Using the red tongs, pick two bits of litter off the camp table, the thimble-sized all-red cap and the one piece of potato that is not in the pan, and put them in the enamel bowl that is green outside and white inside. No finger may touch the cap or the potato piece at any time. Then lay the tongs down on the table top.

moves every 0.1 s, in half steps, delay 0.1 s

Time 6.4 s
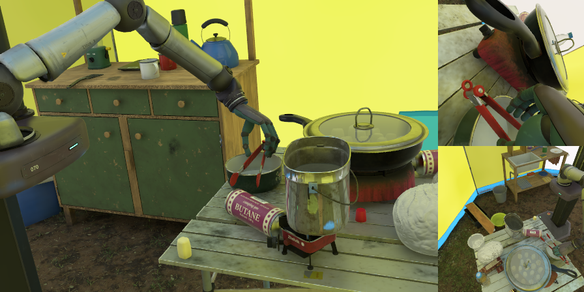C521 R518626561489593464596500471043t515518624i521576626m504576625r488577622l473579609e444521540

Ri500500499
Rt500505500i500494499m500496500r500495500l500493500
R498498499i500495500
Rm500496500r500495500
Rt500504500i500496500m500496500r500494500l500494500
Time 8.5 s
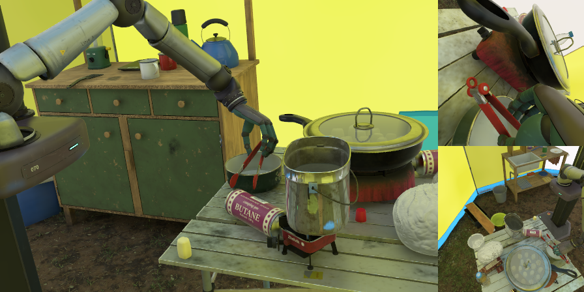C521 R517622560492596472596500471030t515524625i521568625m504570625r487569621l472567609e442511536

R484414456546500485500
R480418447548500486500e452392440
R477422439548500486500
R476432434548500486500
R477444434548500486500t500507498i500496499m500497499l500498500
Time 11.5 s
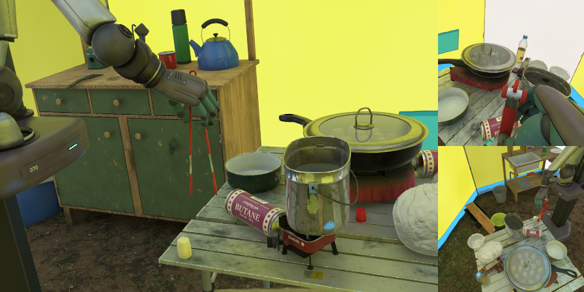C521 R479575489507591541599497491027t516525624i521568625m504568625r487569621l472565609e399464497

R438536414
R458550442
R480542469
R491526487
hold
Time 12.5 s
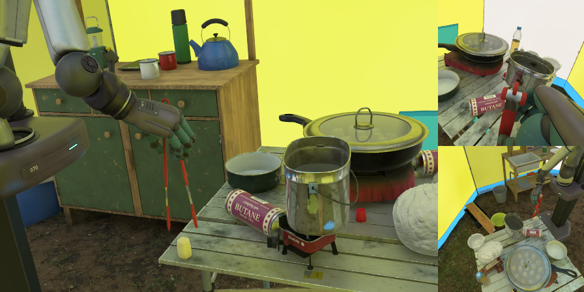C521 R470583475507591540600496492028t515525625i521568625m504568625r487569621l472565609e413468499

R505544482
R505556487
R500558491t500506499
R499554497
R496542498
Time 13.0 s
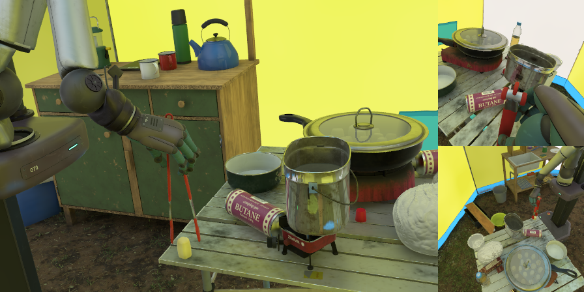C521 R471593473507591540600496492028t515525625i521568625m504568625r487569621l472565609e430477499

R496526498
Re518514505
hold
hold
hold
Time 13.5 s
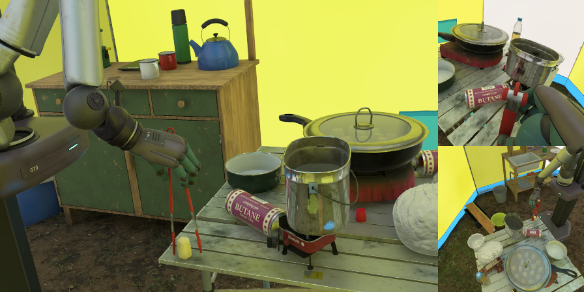C521 R471597473507591540600496492028t515525625i521568625m504568625r487569621l472565609e434480499

hold
Rt500511497i500494499m500497500r500499500
Rt501518495i500490498m501496499r500498500
Rt501520494i500489497m501495498
Rt502517495i500489497m500494498r500498500l500499500
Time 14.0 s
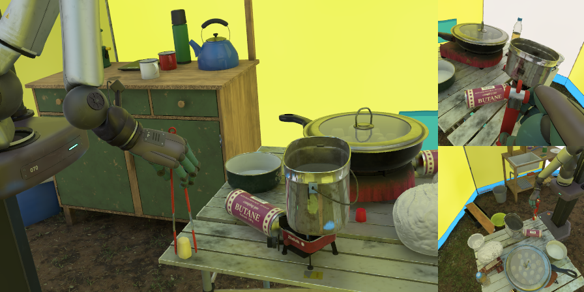C521 R471597473507591540600496492020t514531623i521565625m504567625r487568621l472565609e434480499

Rt502514496i500489497m500494498r500498500
hold
R498494499t503514496i499489497r500498499l500499500
R498474499t503515496i499488497r500498499
R498450499
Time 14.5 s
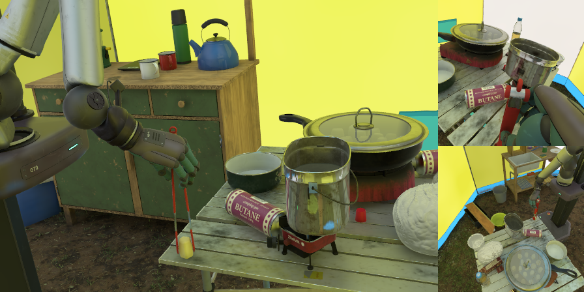C521 R471596473507591540600496492018t514531623i521564625m504565624r487565621l472563609e433479499

R497432501
R496428498t503516495i499487496m500495499l500498500
R496446498
hold
R498488499
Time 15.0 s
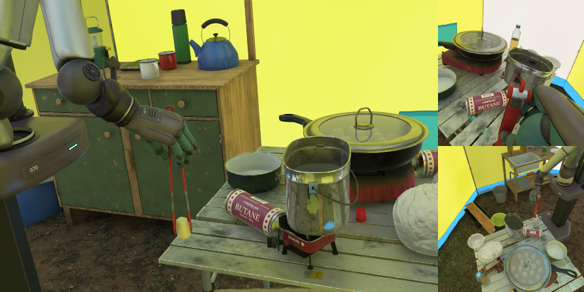C521 R471585473507591540600496492018t514531624i522564625m504564624r487564620l472561609e418470498

hold
hold
hold
R511490523500504500500
R523484552500508500500e446482517
R537474586498512499500t504517495e416474520
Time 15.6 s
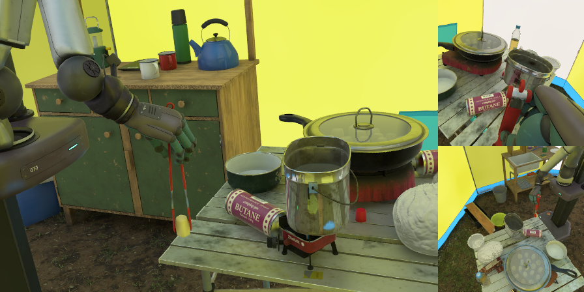C521 R472584474507591540600496491018t514531624i522564625m504564624r487564620l472561609e414469499

R546468607498516499500e403472513
R553466619498520499500e404476503
R557464626498522499500e421484500
R558466628496524498500e442492508
R558466628496524498500
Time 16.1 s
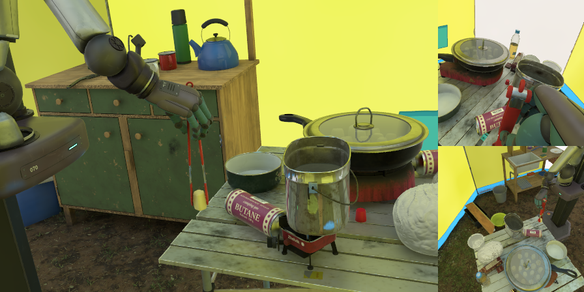C521 R482578497512592538598496479018t515531624i522564625m504564624r487564620l472561609e397464501

R558470628496528498500
R558474628496532498500
R560478629496536498500
R561482632495538497500
R563488631496538495500
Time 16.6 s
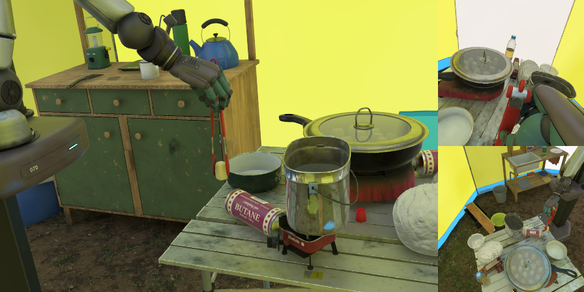C521 R495573523520593532591494459018t515531624i522564625m504564624r487564620l472561609e395468514

R562496628496538495500e539544583
R558514619496534498500e548552581
R552534605498530499500e554560579
R535562572498520499500e552562574
R519582541e544560567
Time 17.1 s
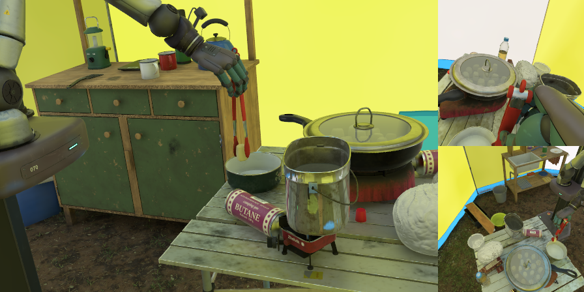C521 R507575548528593523578491438018t515531624i522564625m504564624r487564620l472561609e403478531

R506584514i499486495
R501574503
R498560499
R498548499
R497532496
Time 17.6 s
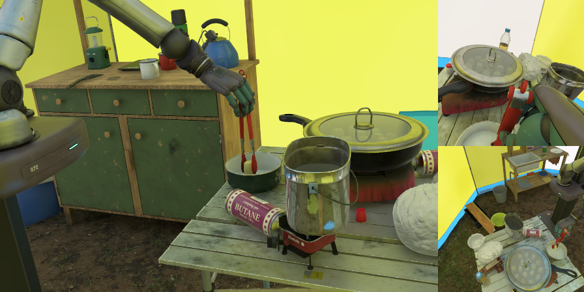C521 R509591551529593522576491436018t515531624i522564625m504564624r487564620l472561609e408487541

hold
hold
R498498499
hold
hold
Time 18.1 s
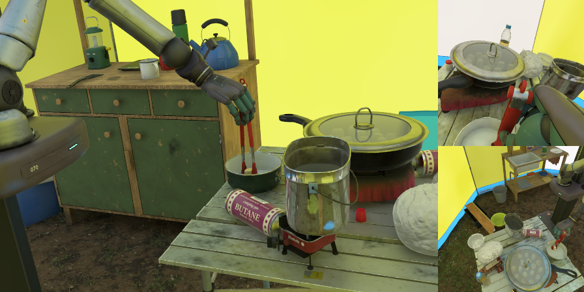C521 R509594551530593522576491436018t515531624i522564625m504564624r487564620l472561609e408489542

hold
hold
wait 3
Rt503514496i498489497m501497500
Rt503510497i499491497m501498500r500501501
Rt502507498i499493498m501499500
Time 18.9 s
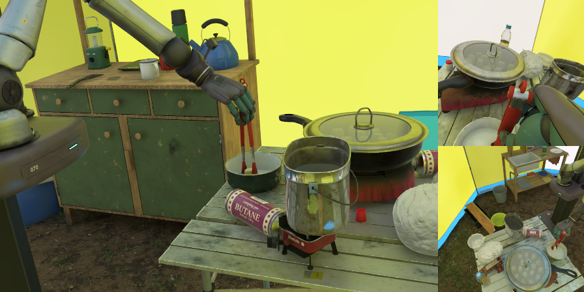C521 R509594551530593522576491436018t516531624i521564625m504564625r487564621l472561609e408489542

Rt501506499i500494498m501500500
Rt500505499i499495499
R498494499t500504499i500496499m500501500
R498476499
R498452499t501504499i500496499
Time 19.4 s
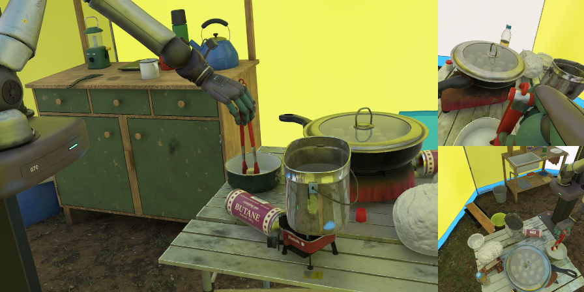C521 R509594551529593522576491436023t515528625i521565626m505565625r487565621l472561609e408488542

R499430497e489458456
R499416493e486452448
R510410471i499496499e492450437
R523412442502498501500e500450426
R537432406504496502500t501505499
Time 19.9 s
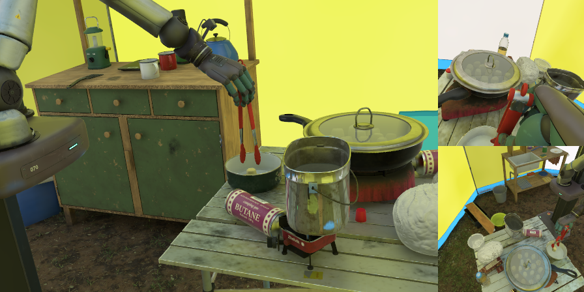C521 R511578548529593522576491436024t515527625i521566626m504566625r487565621l472561609e406479530

R547456382505492503500
R550476371506490501500
R553488365506486501500
R558494370506486501500
R565500374508486502500
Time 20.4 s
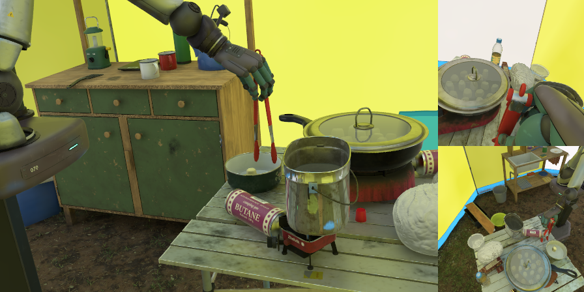C521 R521572523526593528581495442025t515526625i521566626m504566625r487565621l472561609e415473513

R579504385506488501500
R593508393506490501500
R606512406
R616516418504496500500
R623518430
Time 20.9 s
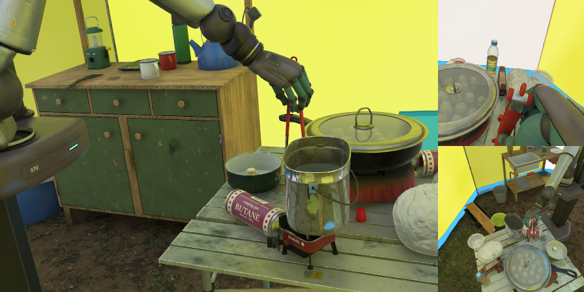C521 R541575503522592532585498447025t515526625i521566626m504566625r487565621l472561609e433477490

R628520439
R628524444
R623528448e590604425
R597540460e576596444
R565550470501500498500e558580467
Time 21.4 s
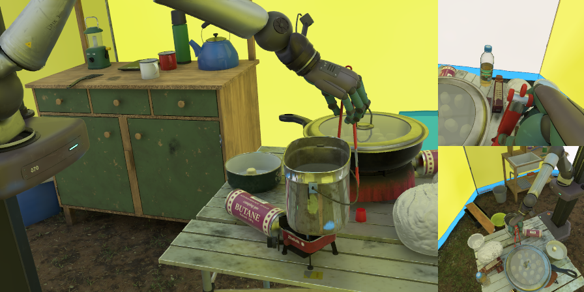C521 R567581493522592533585499448025t515526625i521566626m504566625r487565621l472561609e451495474

R532542485
hold
hold
R498500499
hold
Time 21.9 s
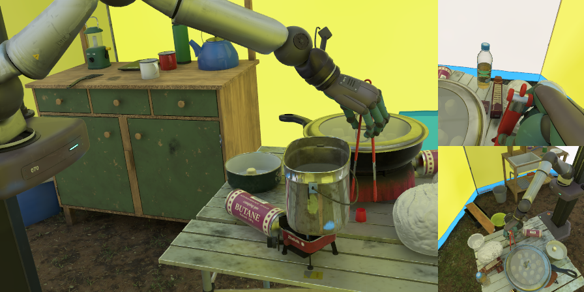C521 R571586491522591534585498448025t515526625i521566626m504566625r487565621l472561609e456501473

hold
R488512496
R483526494
R483540494
R488542496
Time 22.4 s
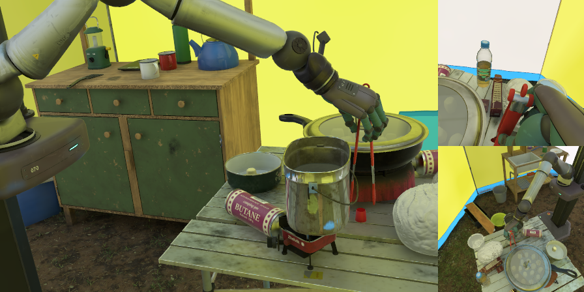C521 R569590490522591534585498448025t515526625i521566626m504566625r487565621l472561609e456502473

R494540499
R496534500
R496522498
hold
hold
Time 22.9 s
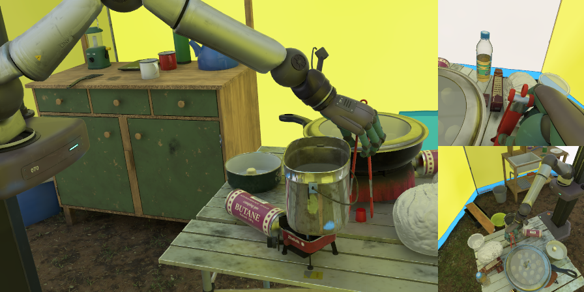C521 R569597490522591534585498448025t515526625i521566626m504566625r487565621l472561609e458504474

R496498498
hold
hold
Rt501511498i500493498r500499500
Rt502517495i500489497m500497499
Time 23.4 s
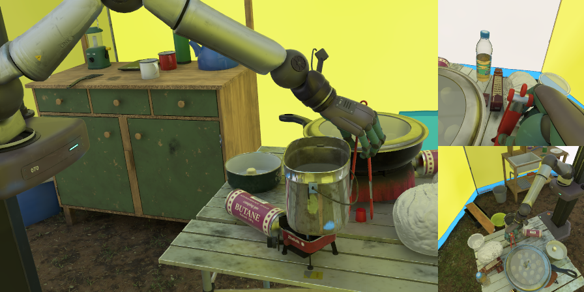C521 R569597490522591534585498448024t515526625i521566626m504566625r487565621l472561609e458504474

Rt502523493i500486496m500495499r500498499
Rt502520494r500498499
Rt502515495i499487496m500496499
Rm500495498l500499500
Rt503515495i499486495
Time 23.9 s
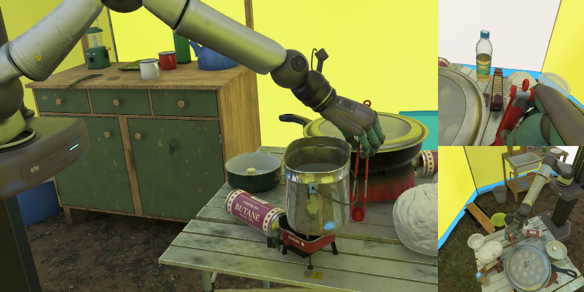C521 R569597490522591534585498448015t514533623i522564625m504563625r487563621l472561609e458504474

R498492499
R498472499
R498450499
R496430498
R496428498e480472490
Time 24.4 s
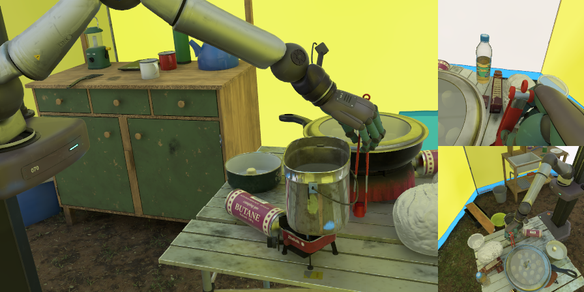C521 R569591490522591534585498448015t514533624i522563625m504563625r487563621l472560609e456502473

R498444499
R498468499t504516495
hold
hold
hold
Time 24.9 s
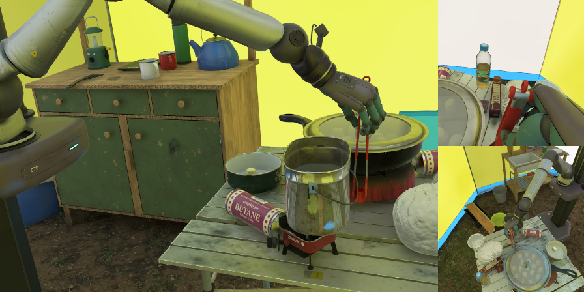C521 R569585490522591534585498448015t515532624i522563625m504563625r487563621l472560609e454499472

R500470491500502500500
R505442482498502499500
R504406479496504500500
R497384483496504500500
R484374505496504500500e463452510
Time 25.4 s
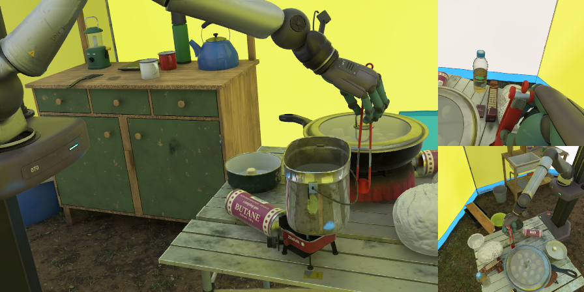C521 R570573488523592532584498446015t515532624i522563625m504563625r487563621l472560609e451496470

R469374529496504500500
R452390559496504500500
R439408579
R431428595496502498500
R425446603496502498500
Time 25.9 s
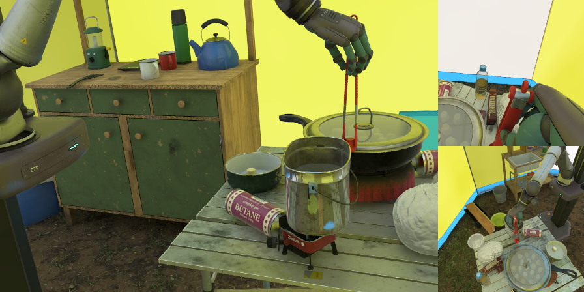C521 R561552499524593529583496444015t515532624i522563625m504563625r487563621l472560609e440483477

R420464607
R419480609497502501500e449462559
R418498611
R418512611
R418528608498502499500
